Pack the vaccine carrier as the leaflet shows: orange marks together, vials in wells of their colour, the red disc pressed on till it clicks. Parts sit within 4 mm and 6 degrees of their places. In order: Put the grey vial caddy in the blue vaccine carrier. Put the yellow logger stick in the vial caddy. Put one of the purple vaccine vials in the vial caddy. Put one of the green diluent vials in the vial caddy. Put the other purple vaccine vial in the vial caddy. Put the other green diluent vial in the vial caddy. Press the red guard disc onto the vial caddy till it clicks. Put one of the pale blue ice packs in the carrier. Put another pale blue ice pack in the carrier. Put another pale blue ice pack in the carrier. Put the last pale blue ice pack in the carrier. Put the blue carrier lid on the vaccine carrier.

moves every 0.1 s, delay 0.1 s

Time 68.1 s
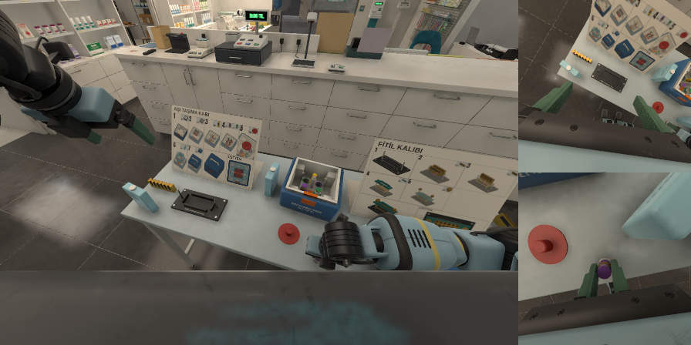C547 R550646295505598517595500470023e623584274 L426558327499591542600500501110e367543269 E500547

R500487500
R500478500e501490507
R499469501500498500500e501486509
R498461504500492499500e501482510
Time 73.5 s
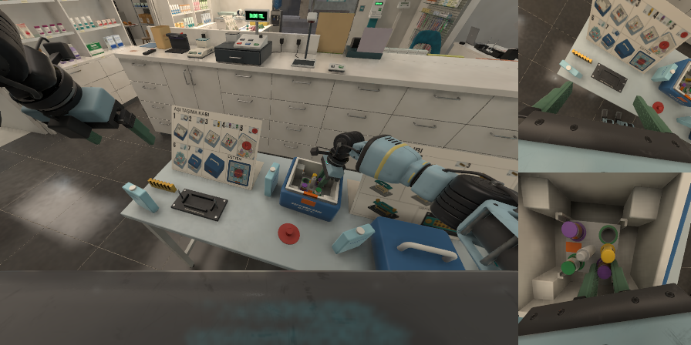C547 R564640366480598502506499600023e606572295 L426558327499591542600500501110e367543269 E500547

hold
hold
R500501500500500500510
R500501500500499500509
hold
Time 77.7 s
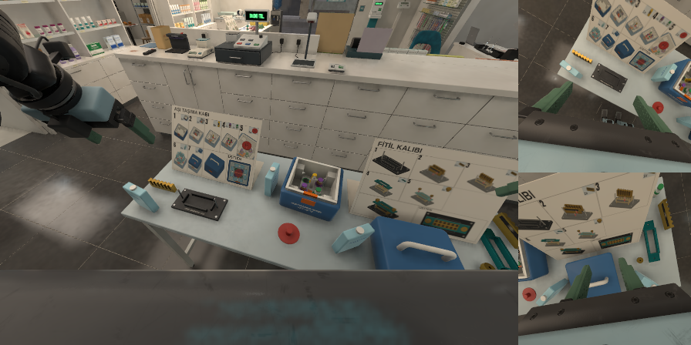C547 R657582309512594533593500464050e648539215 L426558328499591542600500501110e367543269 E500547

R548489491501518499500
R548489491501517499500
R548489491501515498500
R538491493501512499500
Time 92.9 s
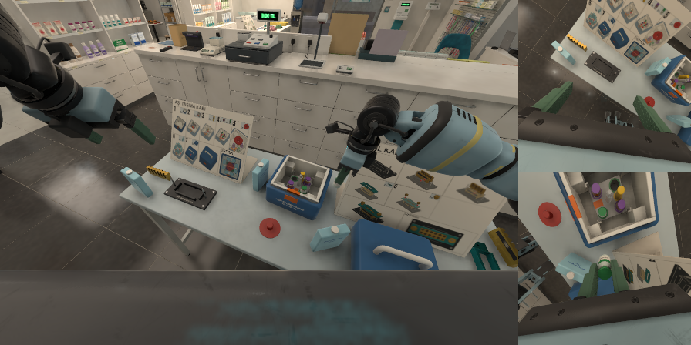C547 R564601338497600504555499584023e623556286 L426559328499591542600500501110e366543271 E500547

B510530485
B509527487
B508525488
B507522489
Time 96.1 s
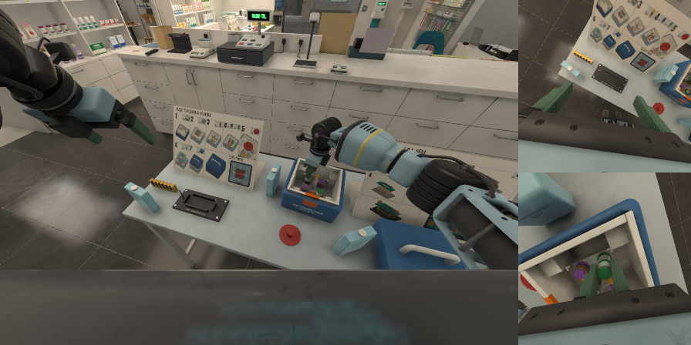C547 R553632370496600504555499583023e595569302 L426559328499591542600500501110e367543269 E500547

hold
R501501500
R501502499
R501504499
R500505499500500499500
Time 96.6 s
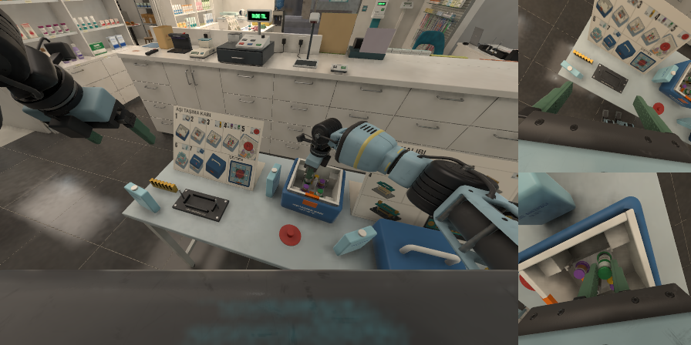C547 R554633370496600504555499583023e595569302 L426559328499591542600500501110e367543269 E500547

R500506499
R500505500
R500505500
R500506500
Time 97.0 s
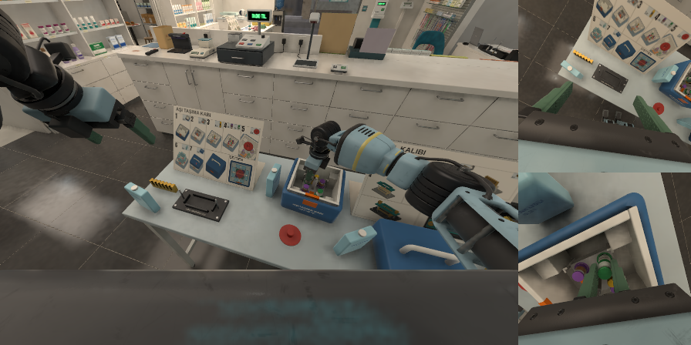C547 R554635369497600504555498583023e595570302 L426559328499591542600500501110e367543269 E500547

R500506500
R500505500
R500505500
R500505500
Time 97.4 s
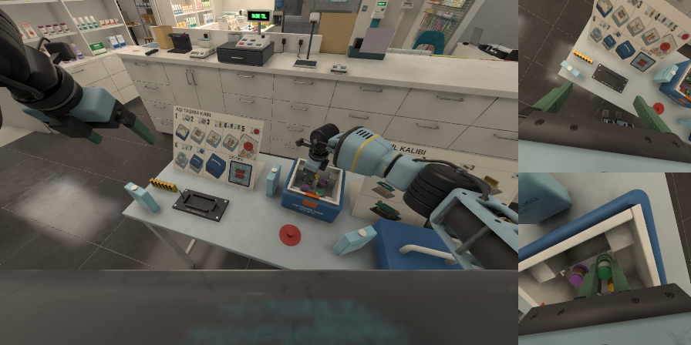C547 R554638369497600504555498583023e594571302 L426559328499591542600500501110e367543269 E500547

R500506500
R500506500
R500505500
R500504500
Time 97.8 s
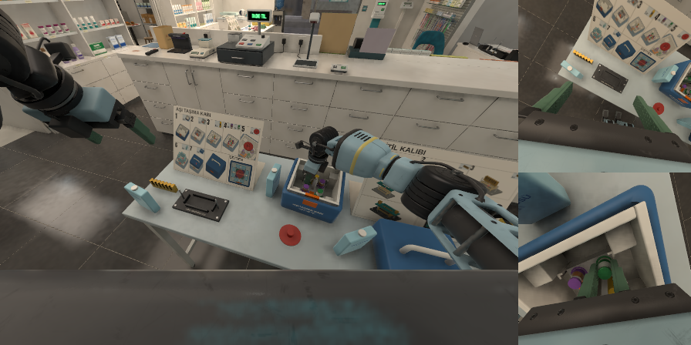C547 R554640369497600504555498583023e593572302 L426559328499591542600500501110e367543269 E500547

hold
hold
hold
R500500500
hold
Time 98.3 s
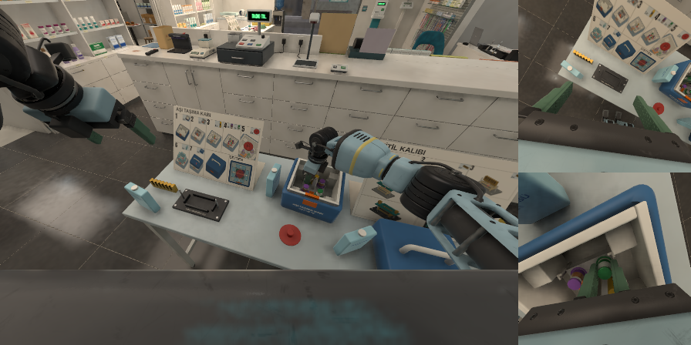C547 R554640370497600504555498583023e593572302 L426559328499591542600500501110e367543269 E500547

hold
hold
R500500501500500500510
R500500501500500500509
R500500500
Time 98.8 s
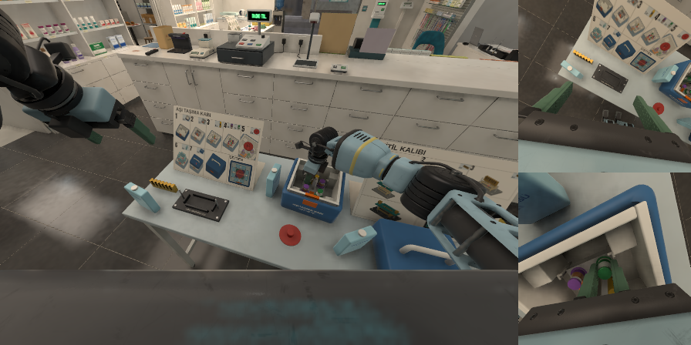C547 R554640370497600504555498583031e593572302 L426559328499591542600500501110e367543269 E500547

hold
hold
R500498500
R500494500
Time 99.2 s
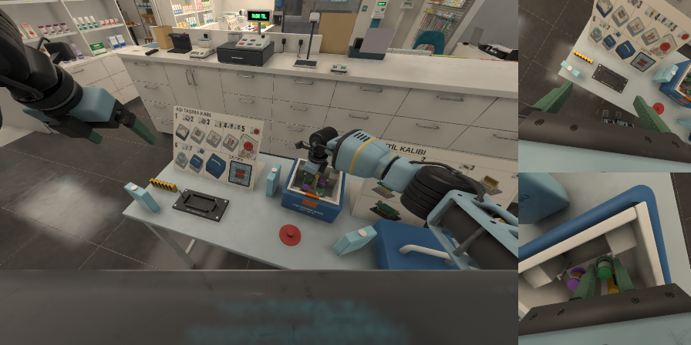C547 R554640370497600504555498583032e593572302 L426558328499591542600500501110e367543269 E500547

R500484500
R500474500
R500468500
R500466500500499501518
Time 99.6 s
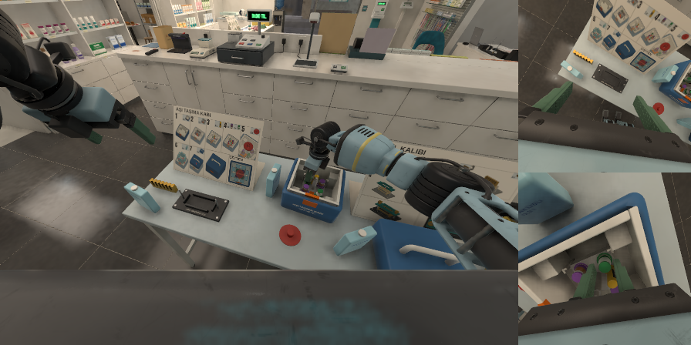C547 R554631370497600504555498583032e596568302 L426558328499591542600500501110e367543269 E500547

R498465496500498501500
R495463490501498502500
R490474477501497503500
R485492462501495504500
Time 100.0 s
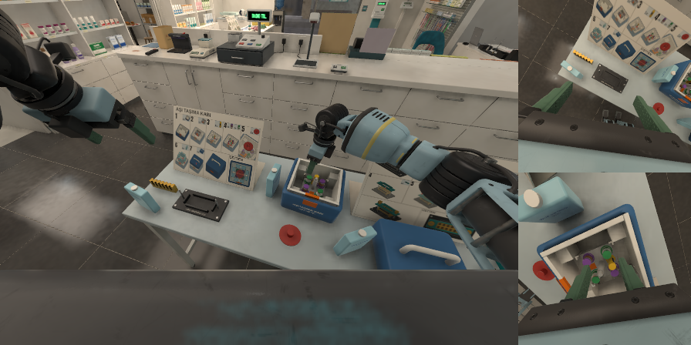C547 R552616366495600506553498585050e602562301 L426559328500591542600500501110e368543269 E500547

R482502454502495505500
R482503453502495505500
R482502453501494505500
R481502453501494505500
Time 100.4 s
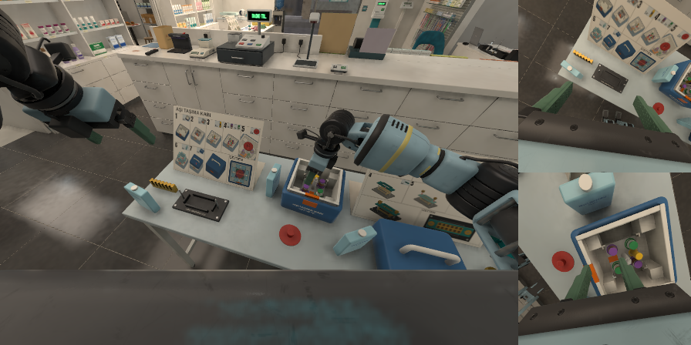C547 R545616347488599508546499589050e613566294 L426559328500591542600500501110e367543269 E500547

R481504453501494506500
R481508453501494506500
R483515455501494505500
R484522459501495505500
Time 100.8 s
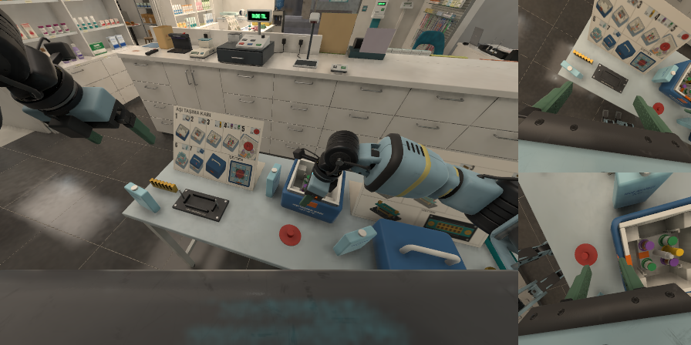C547 R538617328480598509539499592050e617569289 L426559328500591542600500501110e367543269 E500547

R487530468501495505500
R490537476501496504500
R494533486500497503500
R498523494500498502500
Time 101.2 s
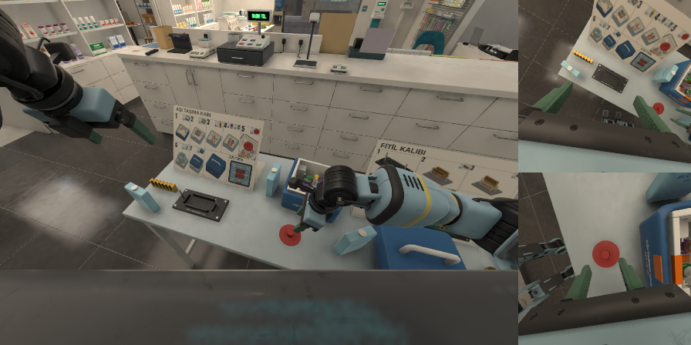C547 R532632313473596509531500595050e619578282 L426559328500591542600500501110e367543269 E500547

R499512499
hold
hold
R499503502
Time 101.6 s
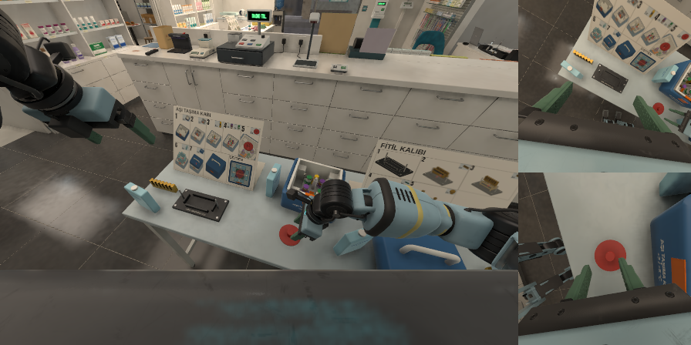C547 R531636312471595509530500595050e619580281 L426558328499591542600500501110e367543269 E500547

R498508505
R496516508
R495522508e492506503
R497525505
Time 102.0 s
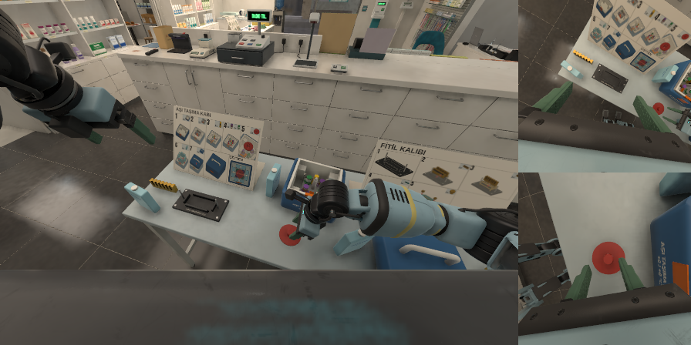C547 R530642315471595508530501595050e617582282 L426559328499591542600500501110e367543269 E500547

R499524503
R500520500
R500512500
R500505500
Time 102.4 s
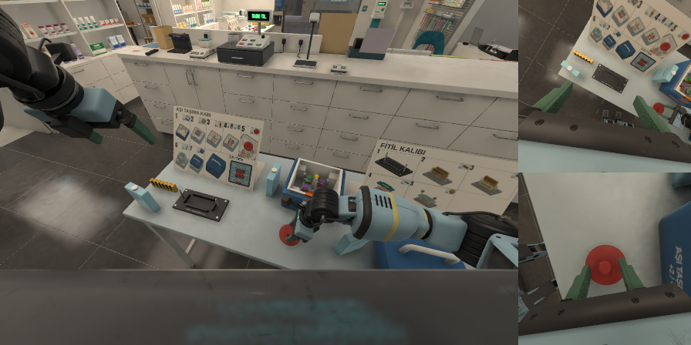C547 R529651316472595509530500595050e615586282 L426559328499591542600500501110e367543269 E500547

R500502500
hold
R500500500500500500463
hold
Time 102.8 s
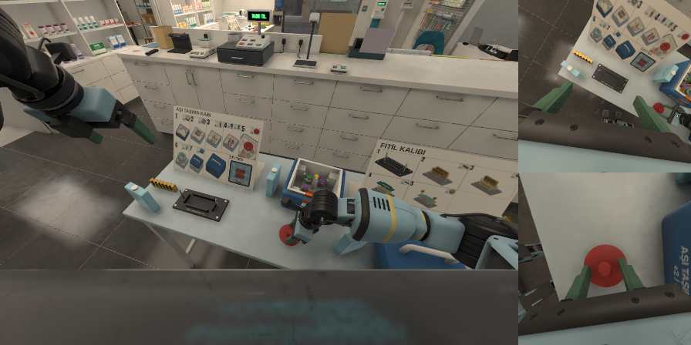C547 R529652316472595509530500595050e615586282 L426559328499591542600500501110e367543269 E500547

hold
hold
hold
hold
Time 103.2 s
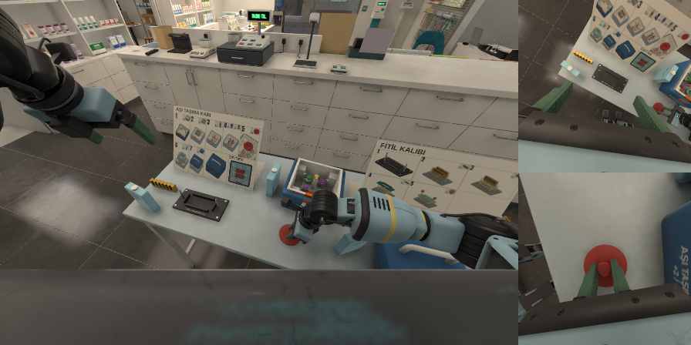C547 R529652316472595509530500595023e615586282 L426559328499591542600500501110e367543269 E500547

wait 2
R500495500
R500488500
R501478500
R501469500500501500500
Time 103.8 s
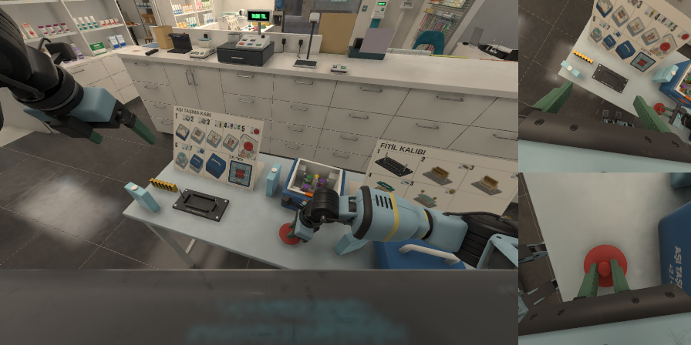C547 R530647316471595509530500595023e616584282 L426559328499591542600500501110e367543269 E500547

R501462500500506500500
R502458499500511500500
R505457498500515500500
R509460498500517500500
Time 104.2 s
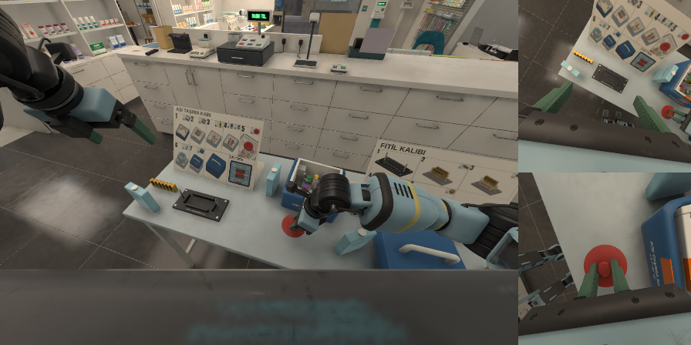C547 R531629316473595513544500590023e619578283 L426559328500591542600500501110e368543269 E500547

R514469509500518500500e508484502
R518478522500518500500
R518485529499518499500
R517487531500518499500
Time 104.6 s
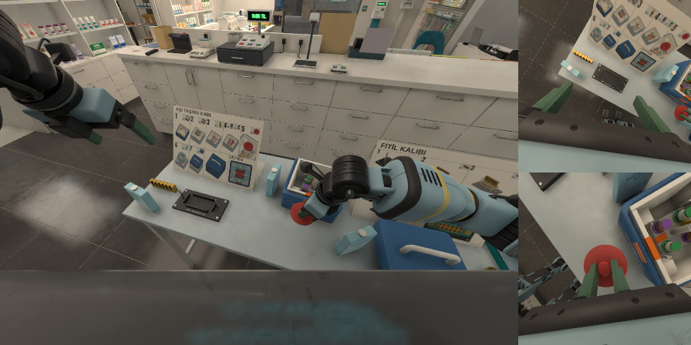C547 R538617323478595520567500574023e621572284 L426558328499591542600500501110e367543269 E500547

R517490532500519500500
R517492532501519500500
R516493532500518500500
R516493533500518500500
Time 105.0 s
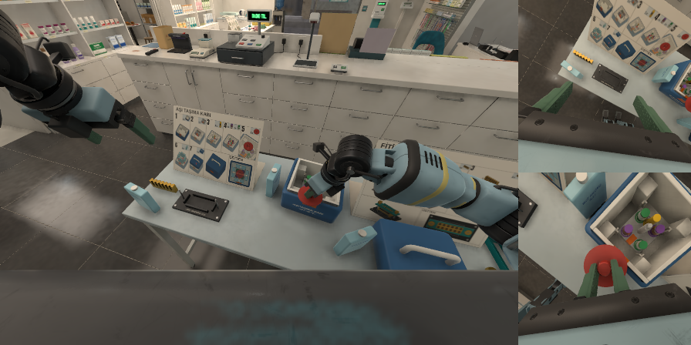C547 R545614337484596525585501552023e620570285 L426558328499591542600500501110e367543269 E500547

R517494535501518500500
R518497535501518499500
R519502536500517499500
R518508536500516500500
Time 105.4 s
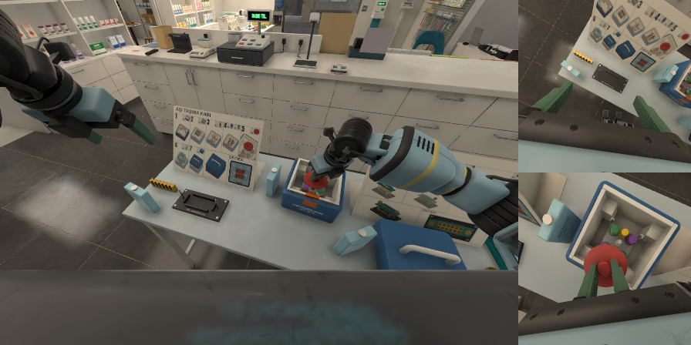C547 R553613353492596528596500527023e617569289 L426558328499591542600500501110e367543269 E500547

R513516527501514500500
R508521515501510500500
R504519506
R501512502
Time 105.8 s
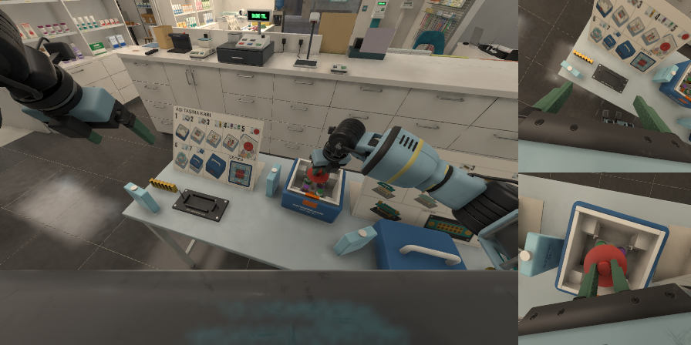C547 R557620361496596529599501512023e614572290 L426558328499591542600500501110e367543269 E500547

R500505500
R500502499500501500500
hold
R500500500
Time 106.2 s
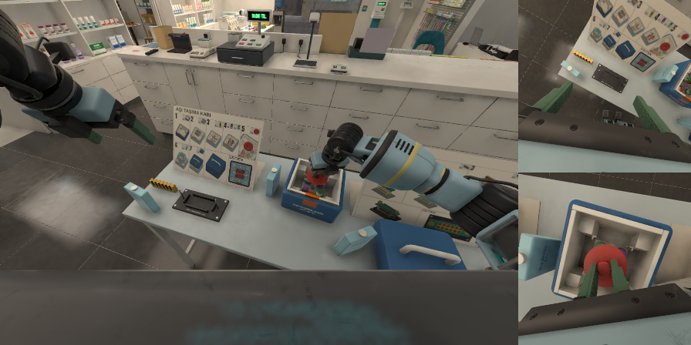C547 R557621361496595530599500511023e614573290 L426558328499591542600500501110e367543269 E500547

hold
R500501500
R500503500
R501505500
R500505500
R500506500
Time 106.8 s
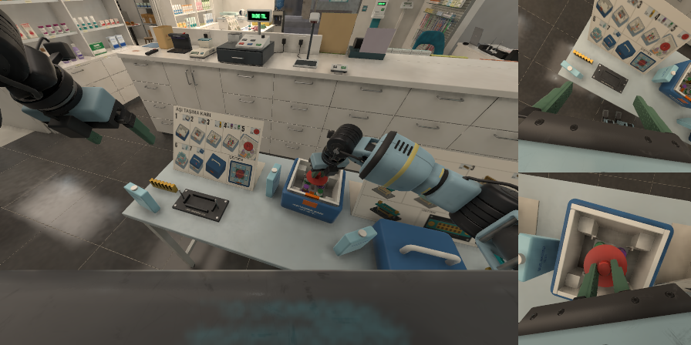C547 R557623361496595530599501511023e614573290 L426558328499591542600500501110e367543269 E500547

R500506500
R500505500
R500505500
R500506500
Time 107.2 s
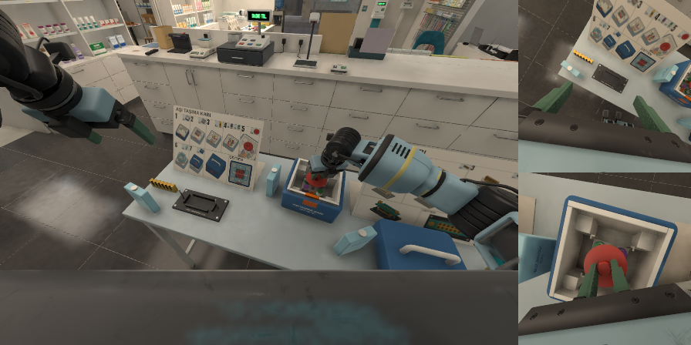C547 R557625361496595530599500511023e613574290 L426558328499591542600500501110e367543269 E500547

R500506500
R500508500
R500511500
R500513499
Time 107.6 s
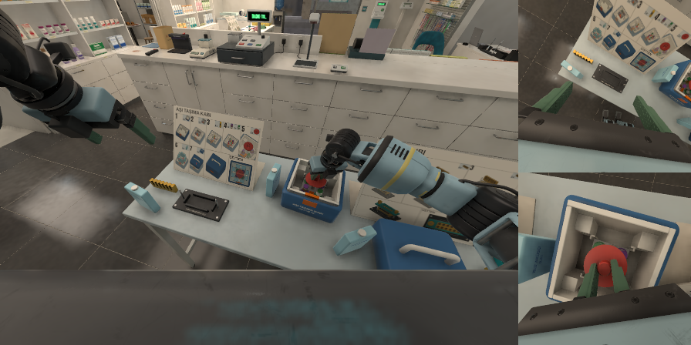C547 R557626362496595530599501511023e613575290 L426559328499591542600500501110e368543270 E500547

R500515499
R500518499
R500519499
R500500501499500500500 L500500502
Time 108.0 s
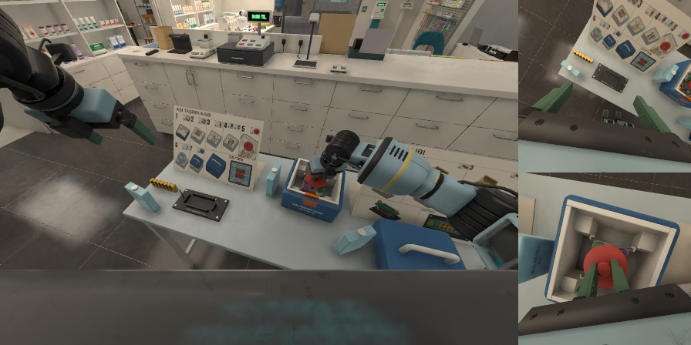C547 R557627362496595531599500511024e613575290 L426559328500591542600500501110e368543270 E500547

hold
R500500501
L500498499
hold
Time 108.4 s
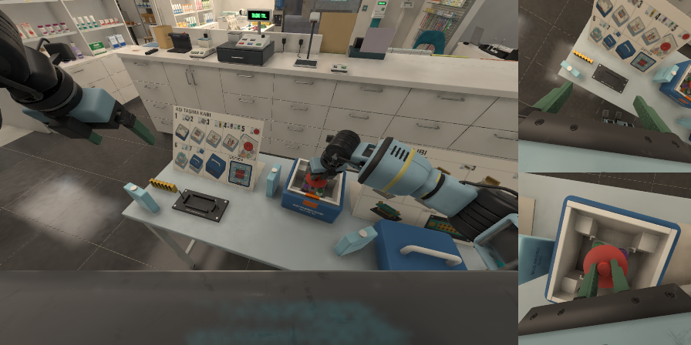C547 R557627361496595531599501511023e614575289 L426559327500591542600500501110e367543269 E500547

R500500499499500500500
R500500500
R500500499498500500517
hold
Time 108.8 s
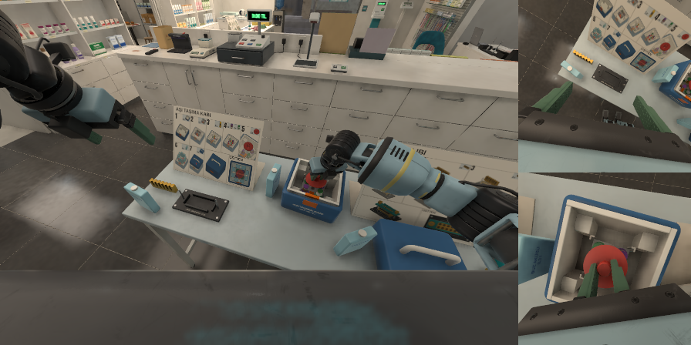C547 R557627361496595530599501511023e613575289 L426559328499591542600500501110e367543269 E500547

hold
hold
R500499500
R500494500
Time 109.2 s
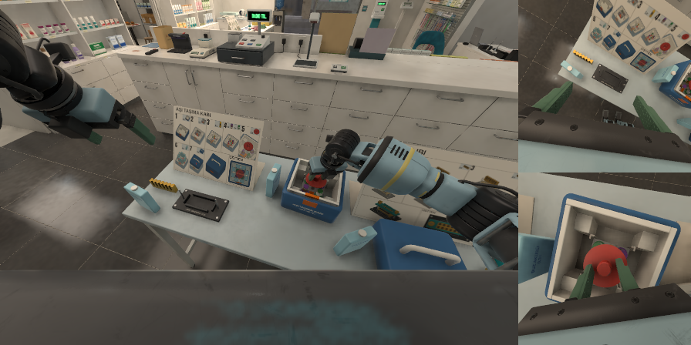C547 R557627361496596529599501511040e613575290 L426559328499591542600500501110e367543269 E500547

R502485499500499500500
R506475496
R513471489500499500518
R525476477500498500500
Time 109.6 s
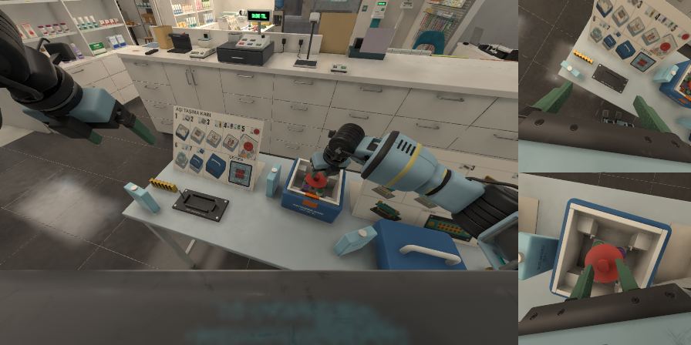C547 R559618360496595530599501512040e617571288 L426559328500591542600500501110e367543269 E500547

R536484468500497500500
R541490465500496500500
R541495463499496500500
R541498463499496500500
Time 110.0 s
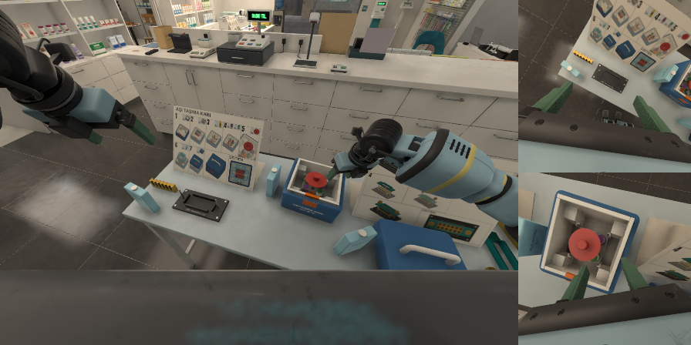C547 R575612346495595530599500517058e633565272 L426559328500591542600500501110e367543269 E500547

R541500463499496500500
R541501463500495500500
R542502464500495500500
R542502463500495501500
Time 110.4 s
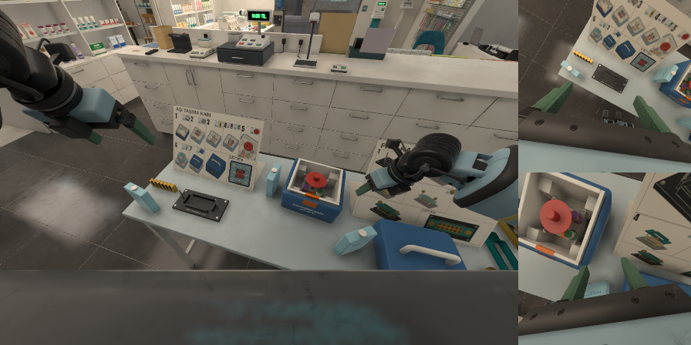C547 R593611330493595530597500524058e645556249 L426559328500591542600500501110e367543269 E500547

R541502463499495501500
R541502463499495500500
R541502464500496500500
R541502463500496500500e497469456
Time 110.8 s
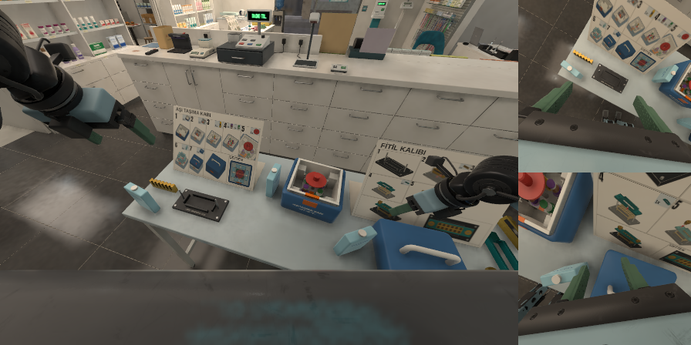C547 R612612314490595529595500531058e649541227 L426559328500591542600500501110e367543269 E500547

R541502463500495500500
R541502464500495500500
R541502463500495500500
R541502463499495500500
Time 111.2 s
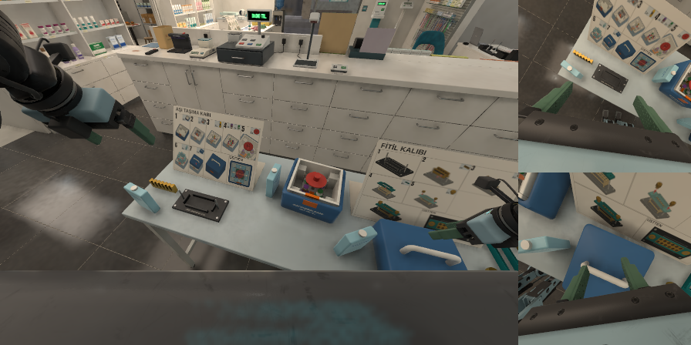C547 R630613297488595528593500538058e645529210 L426559327500591542600500501110e367543269 E500547

R541501463499495500500e490489472
R541501463500496500500e491495473
R541502463500496500500e491498476
R541503463500496500500
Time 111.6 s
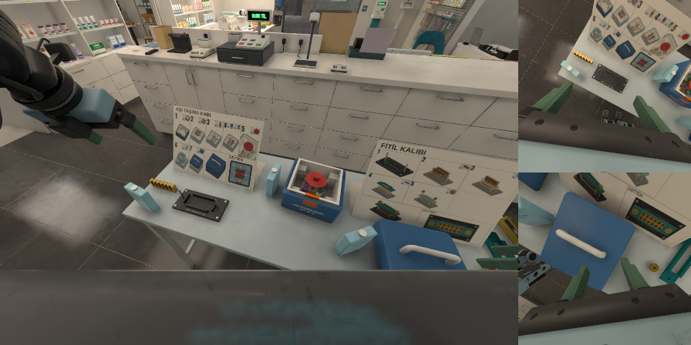C547 R648614282486595528590500543058e641526199 L426559328500591542600500501110e367543269 E500547

R540503464500496500500
R540501466500496500500
R535501470
R525501478499498500500
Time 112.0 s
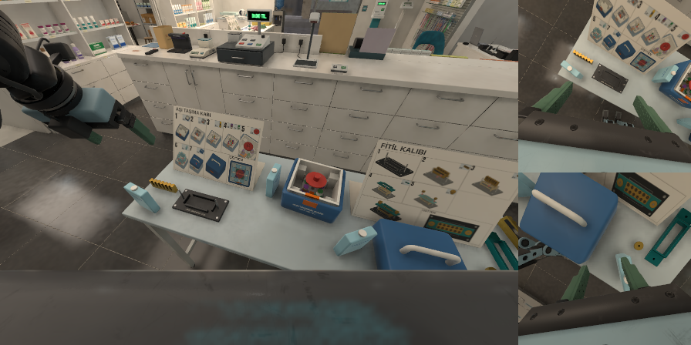C547 R666615266484595527588500548058e639527192 L426559328500591542600500501110e367543269 E500547

R514501487
hold
R501500499
hold
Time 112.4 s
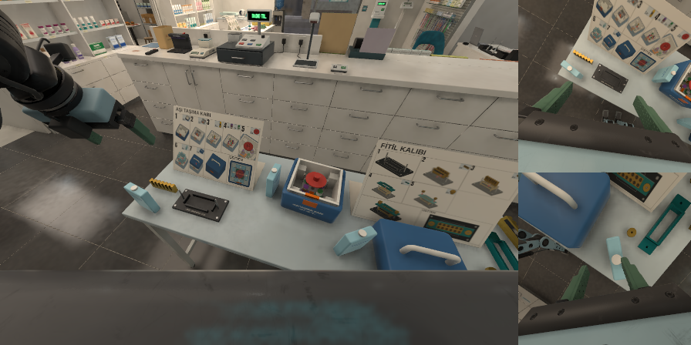C547 R671615261484595526587501550058e639528192 L426559328500591542600500501110e367543269 E500547

hold
R504502504501501500500
R508506508502501500500
R510514510502501500500
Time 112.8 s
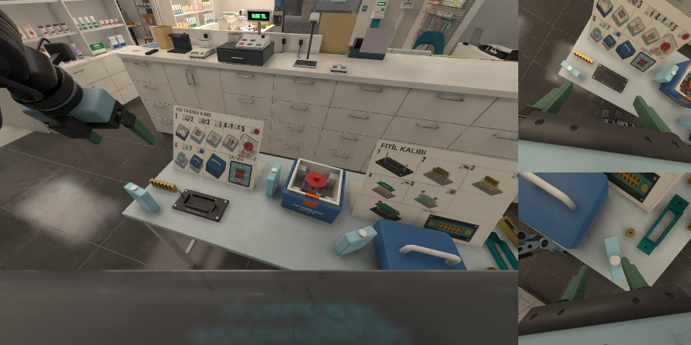C547 R673616263484595528587500549058e640529193 L426559328500591542600500501110e367543269 E500547

R510520510502501500500
R506524506501501500500
R502525502e505513507
R500520500
